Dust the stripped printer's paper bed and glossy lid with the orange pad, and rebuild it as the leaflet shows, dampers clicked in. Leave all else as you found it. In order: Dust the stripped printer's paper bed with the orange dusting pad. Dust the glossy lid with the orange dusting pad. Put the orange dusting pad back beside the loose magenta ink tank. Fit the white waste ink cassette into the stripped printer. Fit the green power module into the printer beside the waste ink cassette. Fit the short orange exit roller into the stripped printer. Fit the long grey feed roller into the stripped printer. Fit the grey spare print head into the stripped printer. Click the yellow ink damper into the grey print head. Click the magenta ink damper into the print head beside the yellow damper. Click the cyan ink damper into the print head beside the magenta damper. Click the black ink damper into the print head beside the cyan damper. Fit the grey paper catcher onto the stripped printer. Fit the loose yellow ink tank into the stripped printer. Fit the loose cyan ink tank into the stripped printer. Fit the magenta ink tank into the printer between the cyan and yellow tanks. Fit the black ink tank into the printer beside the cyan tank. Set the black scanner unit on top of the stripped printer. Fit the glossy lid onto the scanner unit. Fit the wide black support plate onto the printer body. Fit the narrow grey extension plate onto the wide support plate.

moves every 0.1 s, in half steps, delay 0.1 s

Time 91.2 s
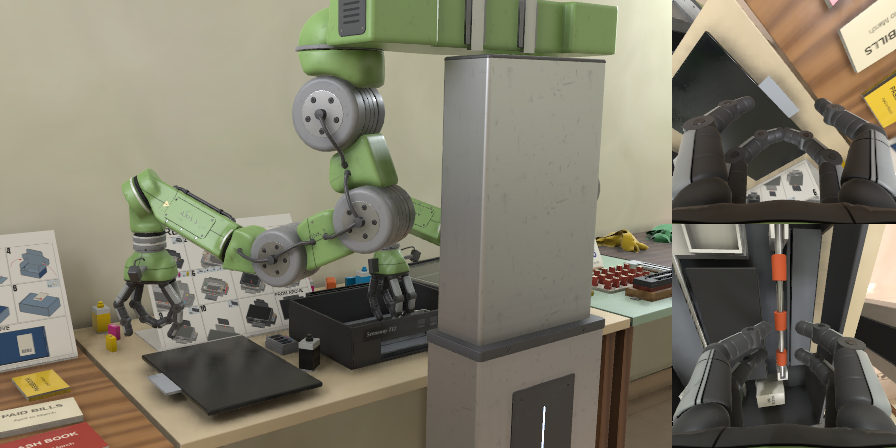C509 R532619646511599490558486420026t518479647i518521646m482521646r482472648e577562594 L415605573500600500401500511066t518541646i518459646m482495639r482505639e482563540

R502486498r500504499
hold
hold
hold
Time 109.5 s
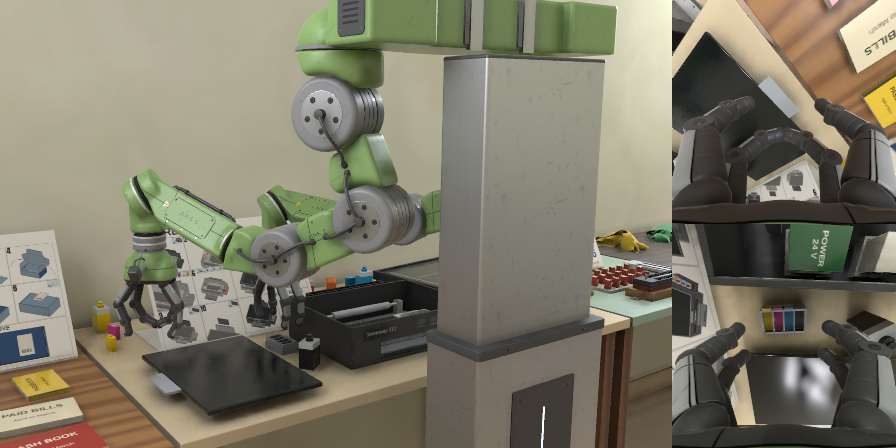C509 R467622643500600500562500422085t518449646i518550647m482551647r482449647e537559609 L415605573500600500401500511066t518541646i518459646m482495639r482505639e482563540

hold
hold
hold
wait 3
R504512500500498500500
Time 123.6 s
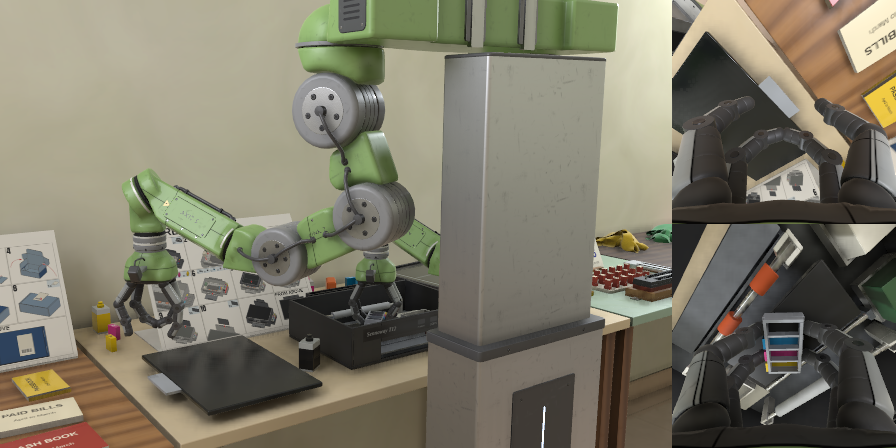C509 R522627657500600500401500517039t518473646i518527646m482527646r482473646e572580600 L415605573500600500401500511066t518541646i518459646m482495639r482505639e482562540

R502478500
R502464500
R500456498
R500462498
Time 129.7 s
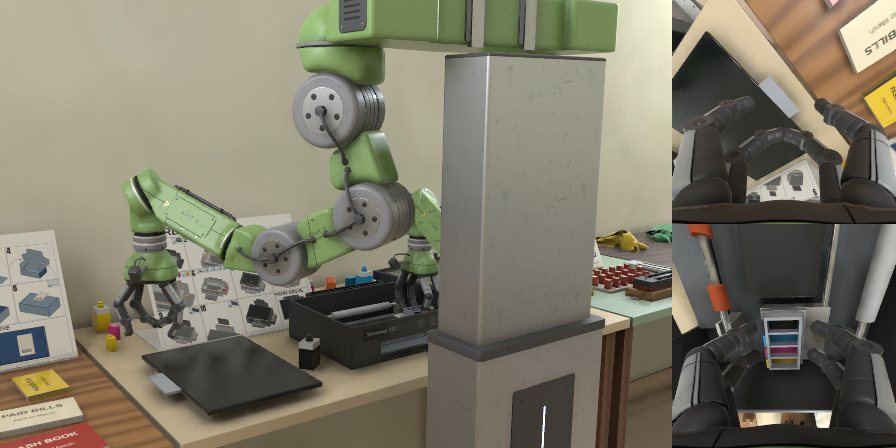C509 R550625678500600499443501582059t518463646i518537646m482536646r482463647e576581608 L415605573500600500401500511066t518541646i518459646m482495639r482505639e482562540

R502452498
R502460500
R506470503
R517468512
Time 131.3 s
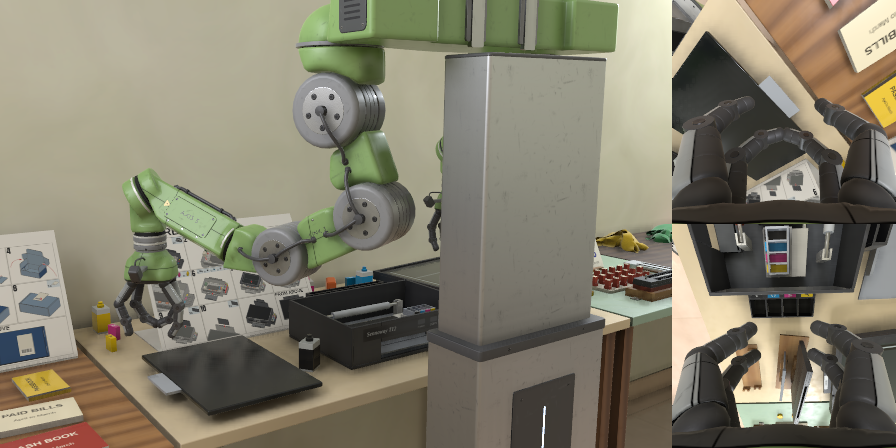C509 R571591695500600500443500582059t518463646i518537646m482536646r482463647e580557624 L415605573500600500401500511066t518541646i518459646m482495639r482505639e482562540

hold
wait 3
R500500498
hold
hold
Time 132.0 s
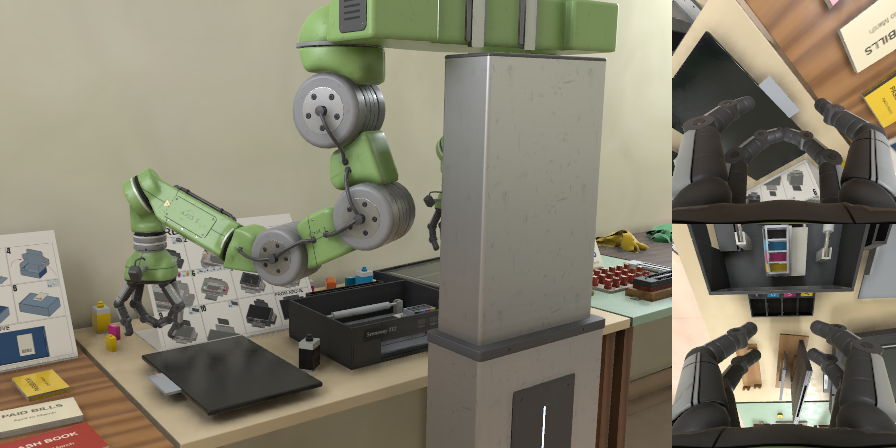C509 R571592695500600500443500582059t518463646i518537646m482536646r482463647e580557624 L415605573500600500401500511066t518541646i518459646m482495639r482505639e482562540

hold
B503498500
B511492500
B522484500
B534476500
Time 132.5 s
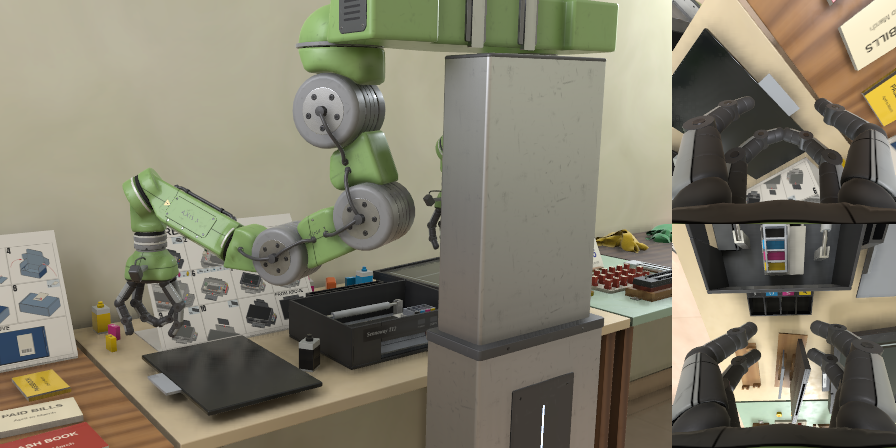C509 R571590699500600501443499582059t518463646i518537646m482536646r482463647e580557629 L415605577500600501401500511066t518541646i518459646m482495639r482505639e482562545

B544469500
B551465500
B553463500
B552463500
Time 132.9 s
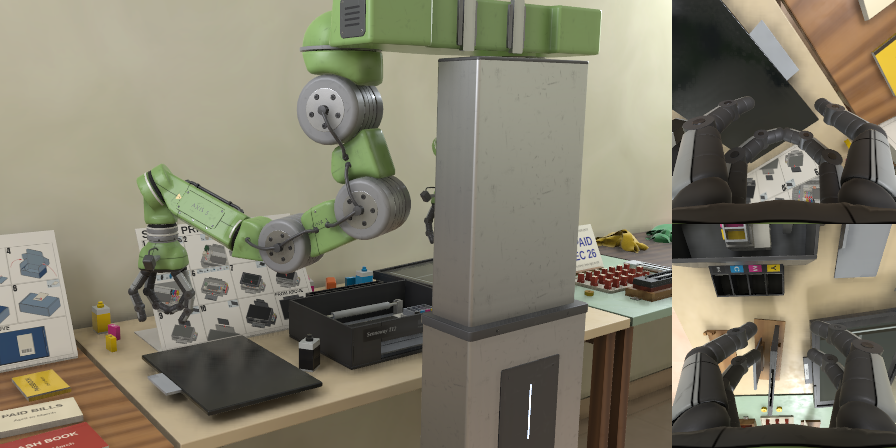C509 R571592725500600500443500582059t518463646i518537646m482536646r482463647e579557653 L415605603500600500401500511066t518541646i518459646m482495639r482505639e482562569

B547466500
B540472500
B530479500
B518487500
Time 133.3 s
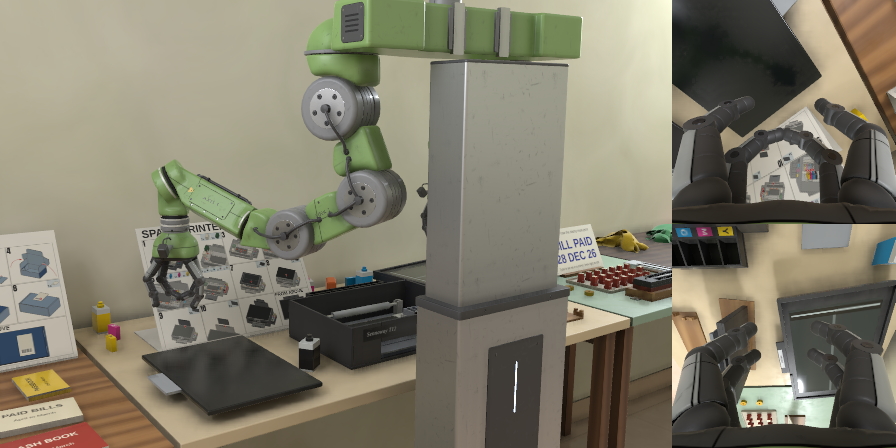C509 R572592744500600500443500582059t518463646i518537646m482536646r482463647e580557670 L416605622500600500401500511066t518541646i518459646m482495639r482505639e482562586

hold
hold
hold
hold
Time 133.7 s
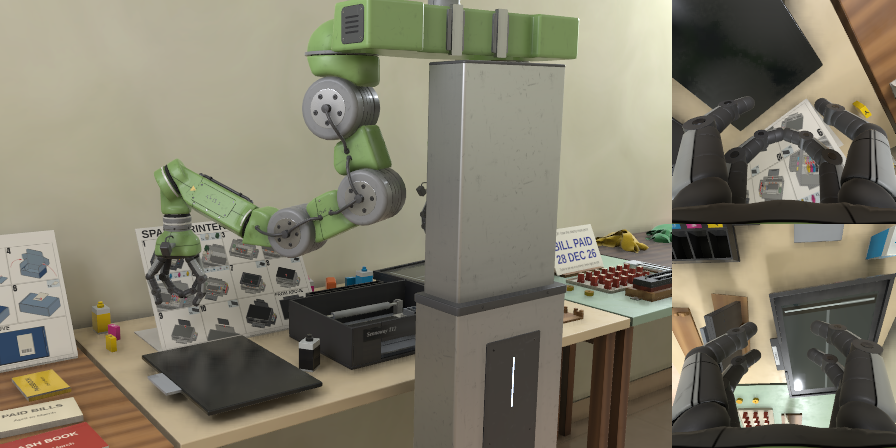C509 R572591746500600500443500582059t518463646i518537646m482536646r482463647e580557675 L416605624500600500401500511066t518541646i518459646m482495639r482505639e482562591

hold
hold
hold
hold
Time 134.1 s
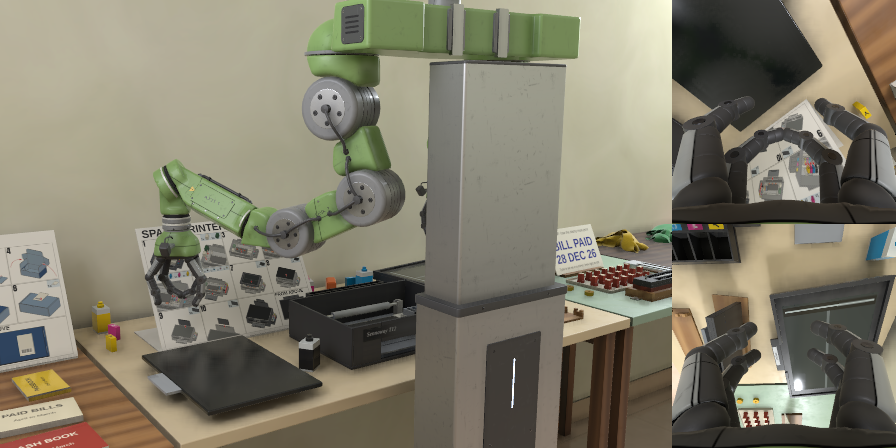C509 R571592747500600500443500582059t518463646i518537646m482536646r482463647e580557676 L415605625500600500401500511066t518541646i518459646m482495639r482505639e482562592

hold
hold
Lm500516490r500484490
Lm500495501r500505501
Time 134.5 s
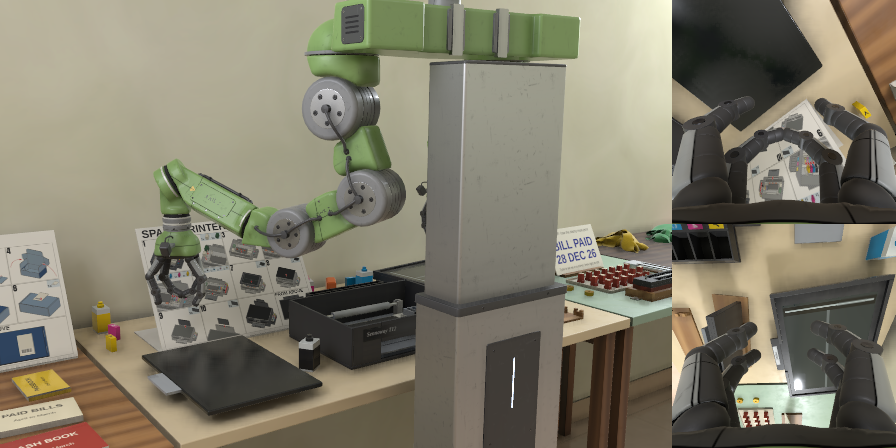C509 R572591747500600500443500582059t518463646i518537646m482536646r482463647e580557675 L416605625500600500401500511066t518541646i518459646m482495639r482505639e482562591

Lt500501500i500499500m500476506r500524506
Lt500507500i500493500m500469506r500531506
Lt500512501i500488500m500469506r500531506
Lt500513500i500484500m500472502r500529502
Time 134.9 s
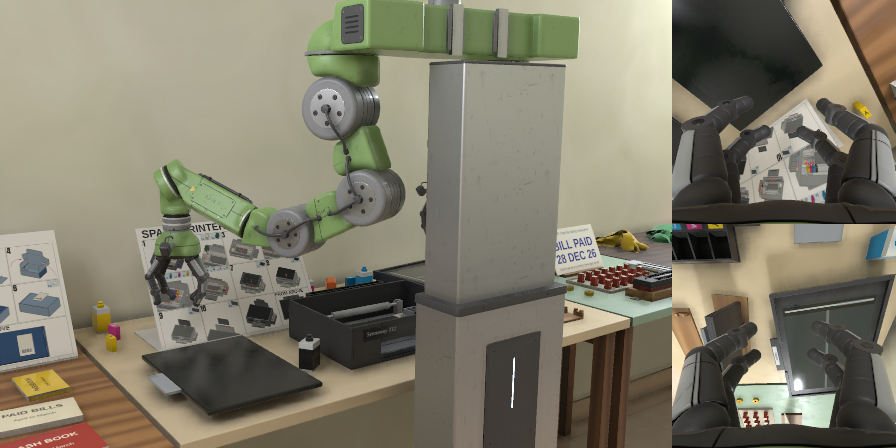C509 R572592747500600500443500582059t518463646i518537646m482536646r482463647e580557676 L415605625500600500401500511079t518548647i518453647m482467646r482533646e482562591

Lt500515500i500482500m500476501r500525501
Lt500515500i500486500m500478499r500522499
Lt500515501i500484500m500480500r500518500
Lt500511500m500482500r500516500
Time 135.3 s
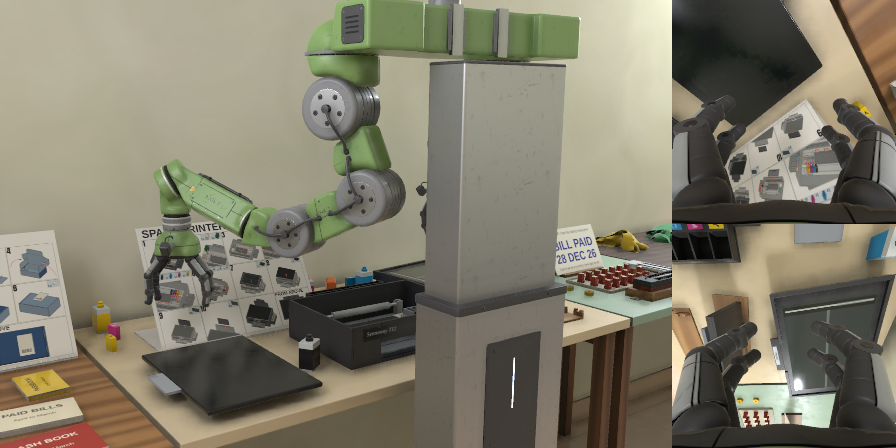C509 R572591747500600500443500582059t518463646i518537646m482536646r482463647e580557676 L415605625500600500401500511119t518568647i518433647m482438647r482562647e482562591

Lr500509501
Lr500506500
L500494498t500489500i500505500m500506500r500494500
L500482498500498500500t500485500i500511500m500512500r500490500
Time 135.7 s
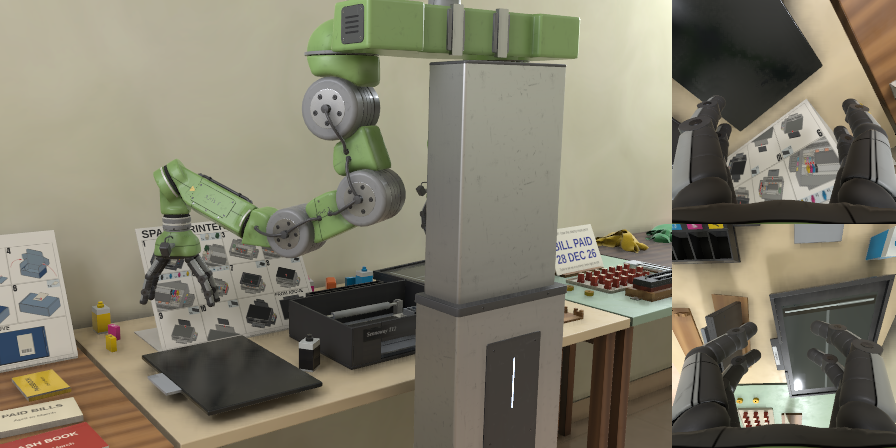C509 R572591747500600500443500582059t518463646i518537646m482536646r482463647e580557676 L415605625500600500401500511126t519573647i518426647m482426647r482572647e482562591

L494472499500490500500i500511499m500510499r500490499
L486468503502478500500t500494499i500510499m500509499r500491499
L478472504504468502500t500496499i500511499m500510499r500490499
L475480506504462502500t500496500i500512500m500511500r500489500
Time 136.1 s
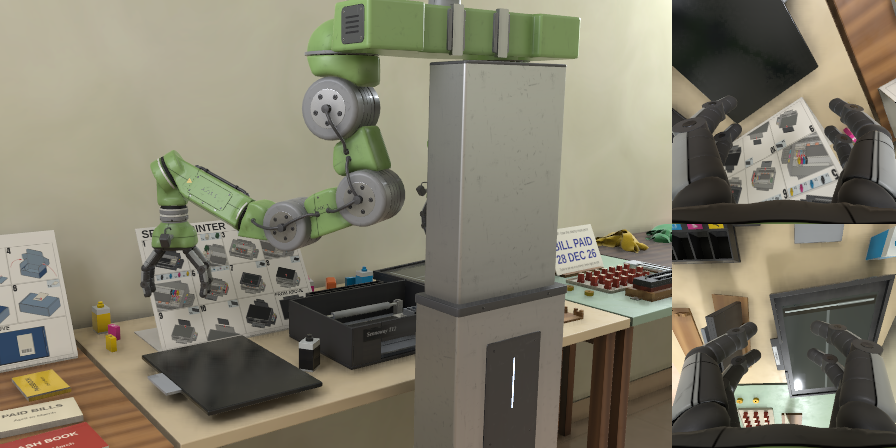C509 R572591747500600500443500582059t518463646i518537646m482536646r482463647e580557675 L413600625500600501400500501101t518558647i518441646m482441647r482558647e480559592

L473488506502460502500t500495500i500513500m500512500r500488500
L473492506502460502500t500493500i500513500m500512500r500488500
L473496506504460502500t500493500i500512500m500512500r500488500
L476498504504460502500t500492500i500512500m500512500r500488500
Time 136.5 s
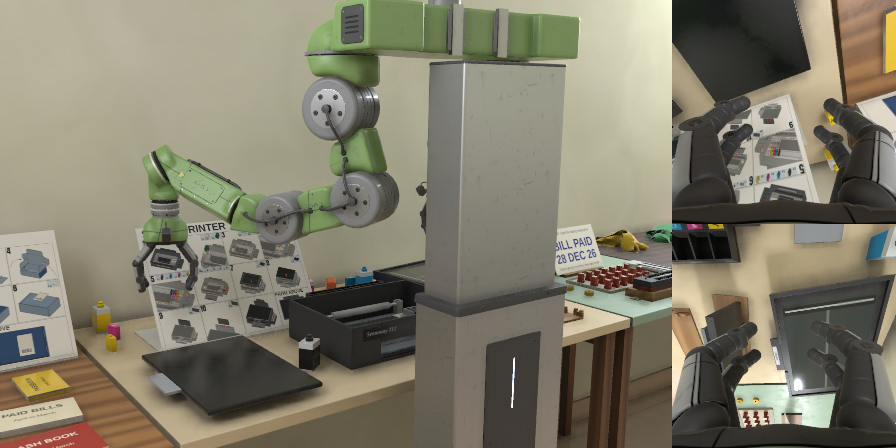C509 R572591747500600500443500582059t518463646i518537646m482536646r482463647e580557676 L408598627498600502404499473078t518551647i518456646m482455647r482544647e477556594

L476498504504460500500t500492500i500505500m500511500r500490500
L473498506504460500500t500491500i500505500m500505500r500495500
L473498506504460500500t500491500i500504500m500504500r500496500
L473500506504460502500t500498500m500504500r500496500
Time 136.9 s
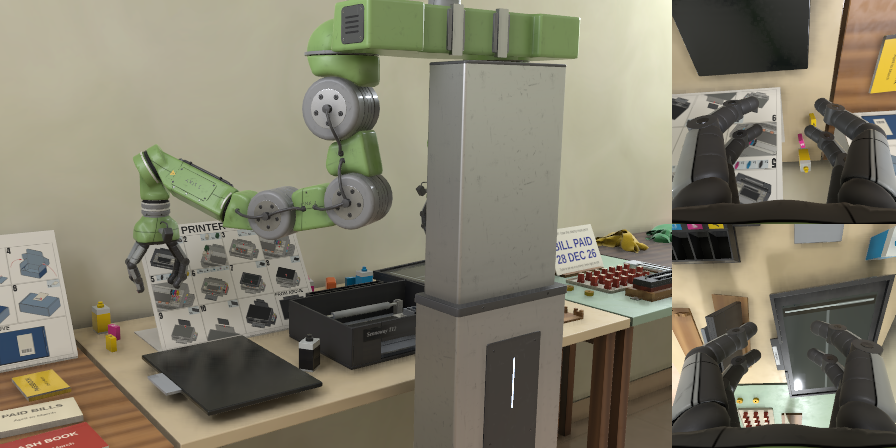C509 R572591747500600500443500582059t518463646i518537646m482536646r482463647e580557675 L402598628497600504415500447059t518540647i518465646m482466647r482534647e473554595

L475498506504460502500t500488498i500519496m500521495r500480495
L475498506506462501500t500496500i500501500m500501500r500499500
L476498504506462501500i500501500m500499500r500501500
L474498504506462501500t500501501i500492502m500490502r500510502
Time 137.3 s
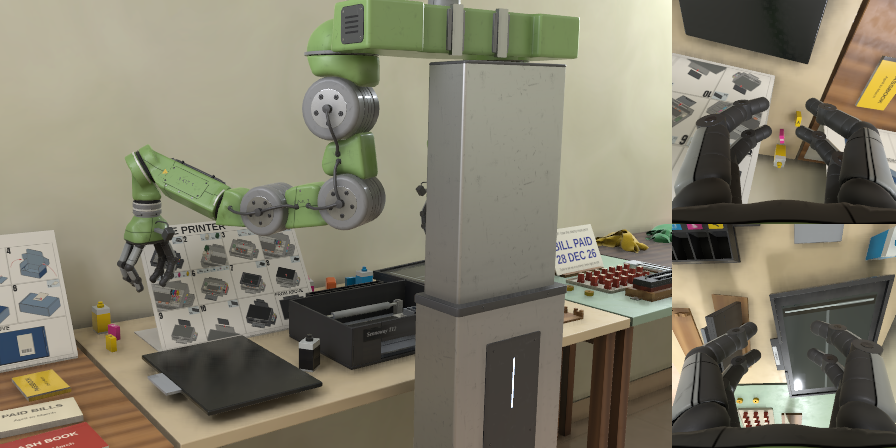C509 R572591747500600500443500582059t518463646i518537646m482536646r482463647e580557675 L397598630496600506433502426042t518532646i518474645m482475645r482525645e469552596

L475498506504460500500r500505501
L475498506504460500500
L475498506506462501500m500499500
L474498504506462501500
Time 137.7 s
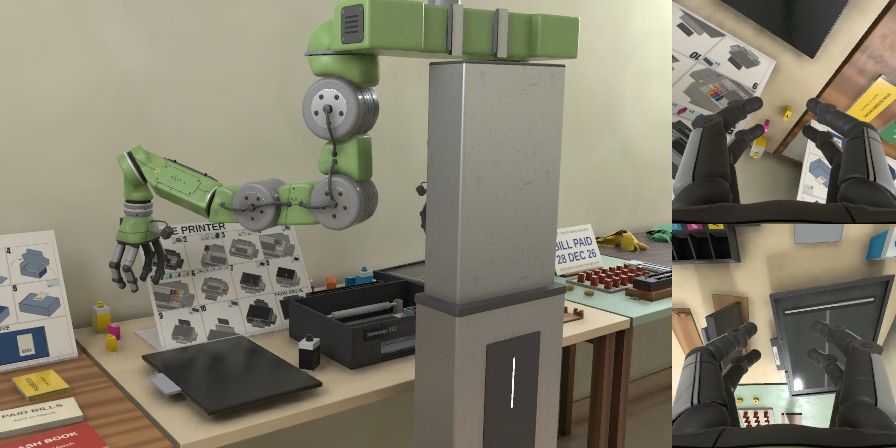C509 R572591747500600500443500582059t518463646i518537646m482536646r482463647e580557675 L391598631494600508456504410048t518532647i518468647m482468647r482531647e465550597

L476500504506462501500
L475498506506462499500
L475498506506462499500
L475496506506460499500
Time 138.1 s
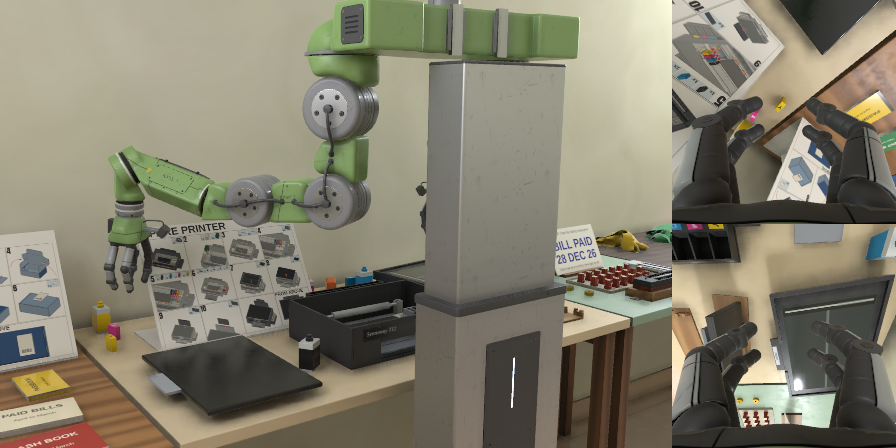C509 R572591747500600500443500582059t518463646i518537646m482536646r482463647e580557675 L385597633492599510485509401048t518532647i518468647m482468647r482531647e461548598

L475500506506460499500
L475498506506462499500
L476498504506462499500
L476498504506462499500
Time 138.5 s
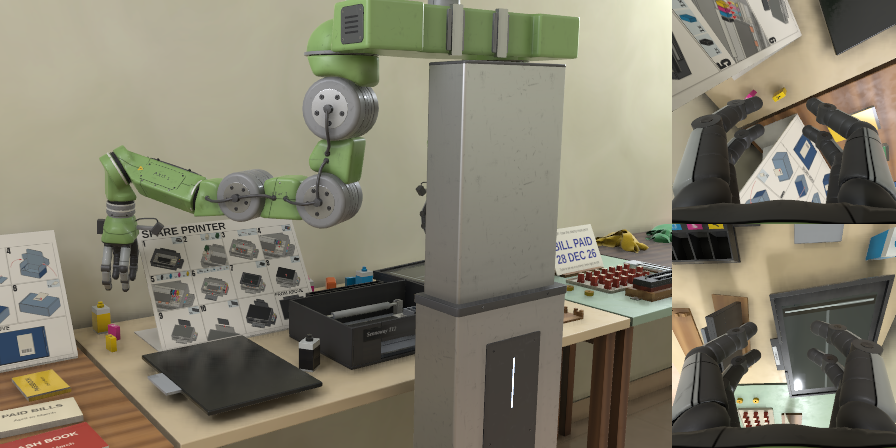C509 R572591747500600500443500582059t518463646i518537646m482536646r482463647e580557675 L379598634491599512513513402048t518532647i518468647m482468647r482531647e457545599

L476500504506462499500
L475502506506462499500
L475508506506462499500
L475518506508462499500
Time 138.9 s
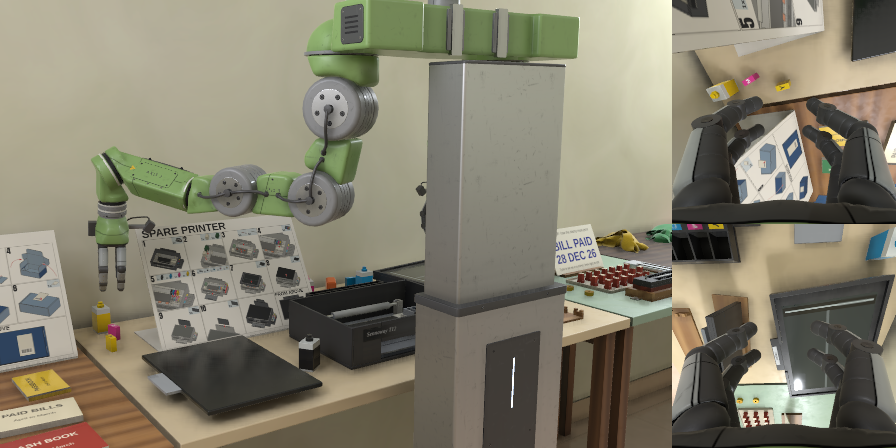C509 R572591747500600500443500582059t518463646i518537646m482536646r482463647e580557675 L375598636489599513536516408048t518532647i518468647m482468647r482531647e454544600

L475534506508464499500e482510504
Re500498502 L477554506506466499500e484520505
L484570505504470498500
L490574501504480498500
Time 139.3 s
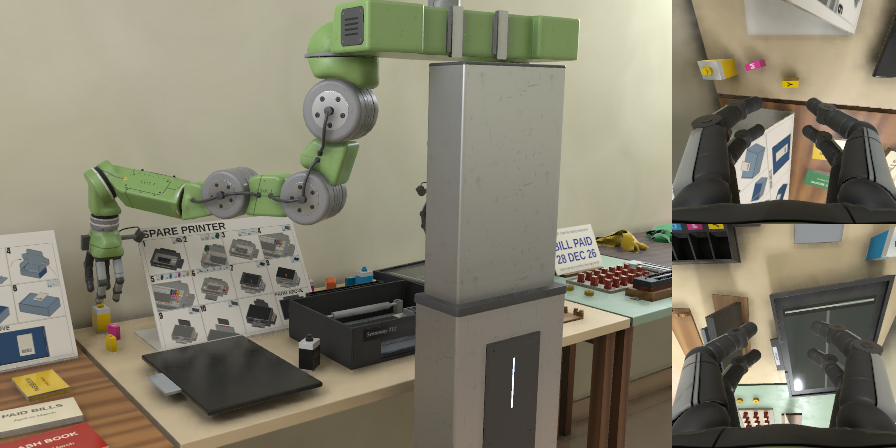C509 R572591747500600500443500582059t518463646i518537646m482536646r482463647e580557675 L369609637488598514560519423048t518532647i518468647m482468647r482531647e449546601

L496564500504490500500
L500546498
L502528500
L502514500
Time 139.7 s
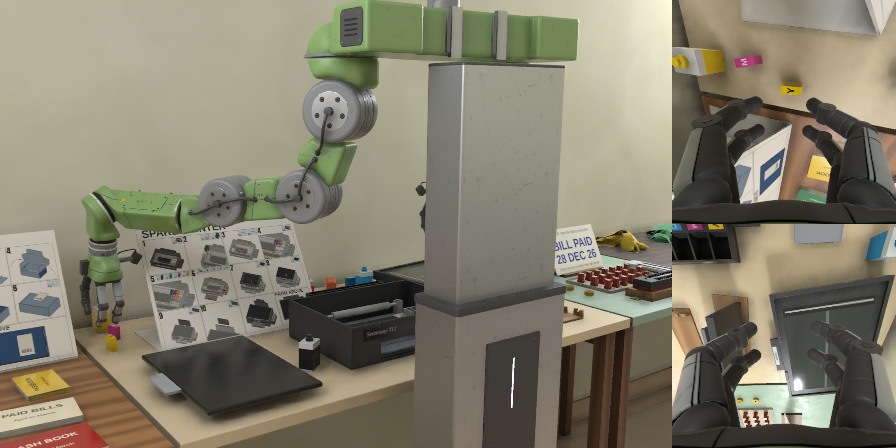C509 R571591747500600500443500582059t518463646i518537646m482536646r482463647e580557675 L368620637487598516564520426048t518532647i518468647m482468647r482531647e448549601

L502506500
hold
L502498498
hold
hold
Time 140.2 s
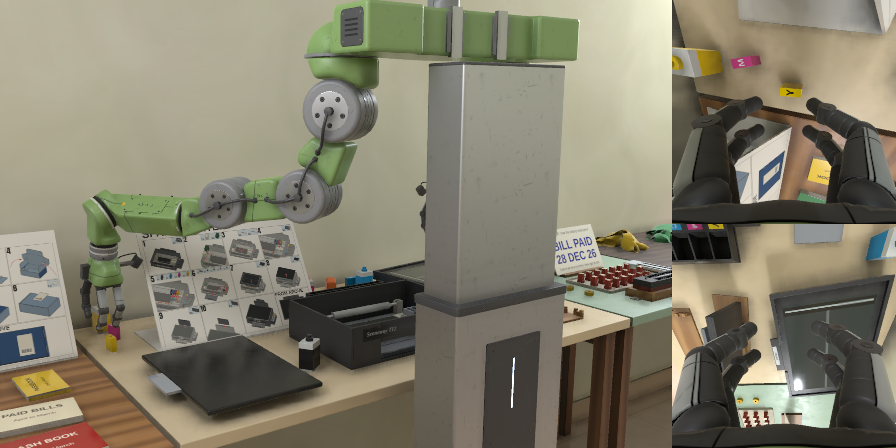C509 R572591747500600500443500582059t518463646i518537646m482536646r482463647e580557675 L368620637487598516564520426048t518532647i518468647m482468647r482531647e448550601

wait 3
L504498500
hold
L504498500
hold
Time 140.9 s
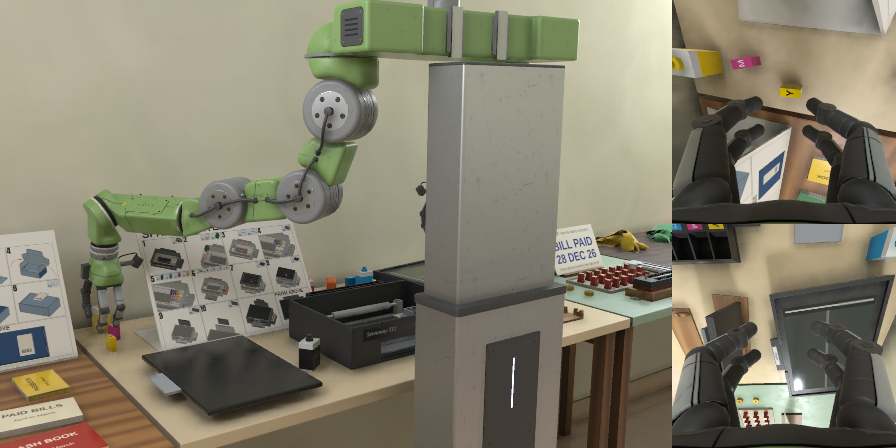C509 R572591747500600500443500582059t518463646i518537646m482536646r482463647e580557675 L368620638487598516564520426048t518532647i518468647m482468647r482531647e449550601

hold
L502512498
L500526500
L500546500498502500500
L498554500
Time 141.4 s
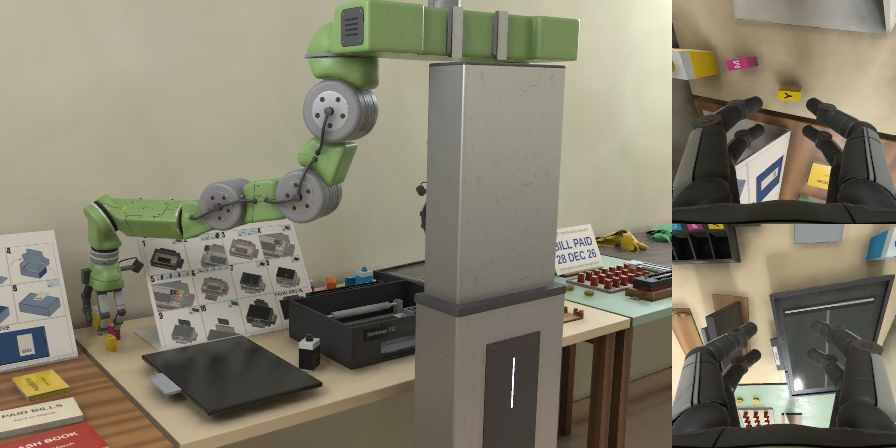C509 R572591747500600500443500582059t518463646i518537646m482536646r482463647e580557675 L368624638487598515564520426048t518532647i518468647m482468647r482531647e448551601

L500550498
L500532498
L502518498
L504508498
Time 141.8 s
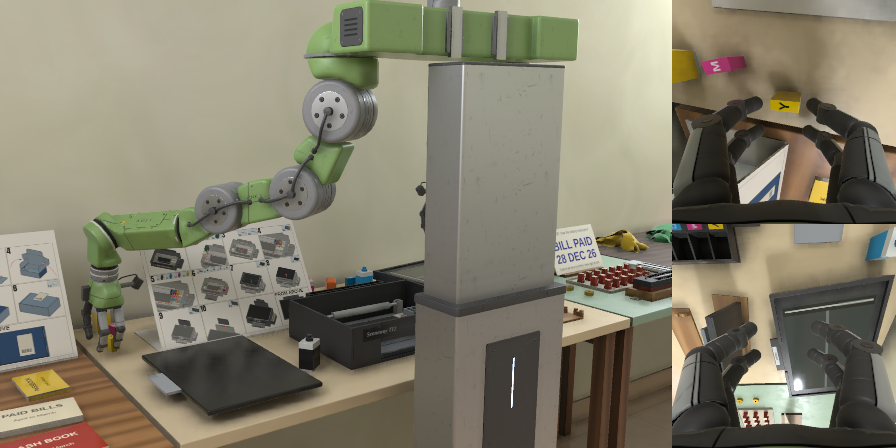C509 R571591747500600500443500582059t518463646i518537646m482536646r482463647e580557675 L368634638488598515563519425048t518532647i518468647m482468647r482531647e446553602

hold
hold
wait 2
Lt500494500i500506500m500505500r500494500
Lt500489500i500512500m500511500r500488500
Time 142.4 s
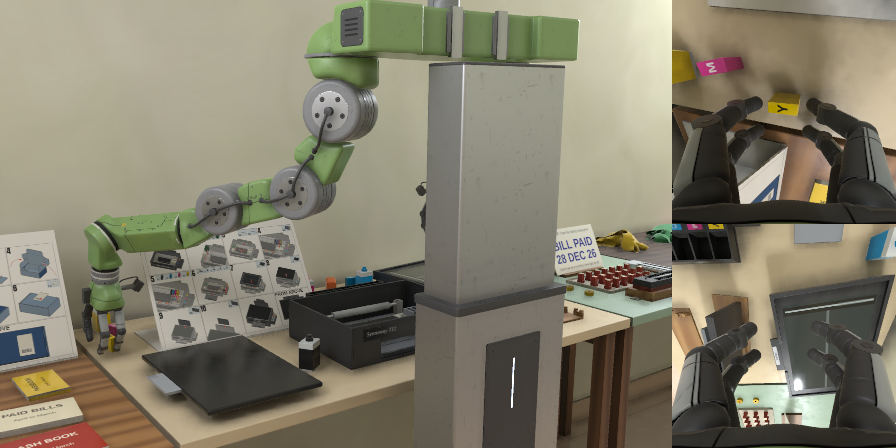C509 R572591747500600500443500582059t518463646i518537646m482536646r482463647e580557675 L368634638487598515563519425046t518531647i518469647m482469647r482530647e446553602

Lt500488500i500512500m500512500r500488500
Lt500497499i500505499m500504499r500495499
Lt500490497i500515495m500513496r500486495
Lt500482493i500526489m500523490r500476489
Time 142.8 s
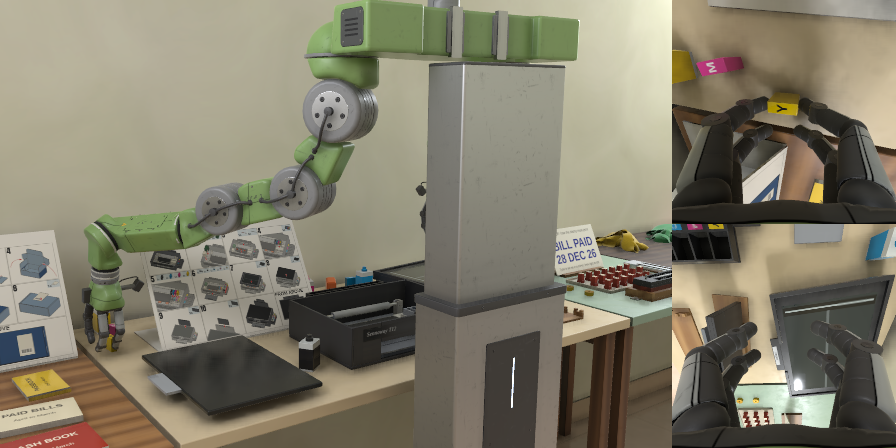C509 R572591747500600500443500582059t518463646i518537646m482536646r482463647e580557675 L368634638487598515563519425030t518523647i518477647m482479646r482520646e446553602

Lt500477490i500531485m500528487r500473486
Li500530486m500518491r500483491
L500492498t500475490i500532486m500516493r500485494
L502480498t500476490m500515493
